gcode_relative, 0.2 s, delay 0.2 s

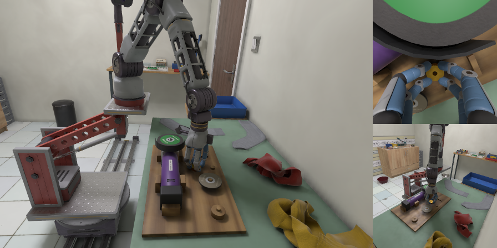R 586 -480 29, 1 -2 -100, 53 85 -1, 12, tips 18 -14 146, 18 14 145, -18 15 145, -18 -14 145. Camera 464 -1089 469, 11 91 -41, 99 -9 6

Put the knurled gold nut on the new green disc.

G91 G1 X0.0 Y0.0 Z6.7 A0.0 B0.0 C0.0 S0.0
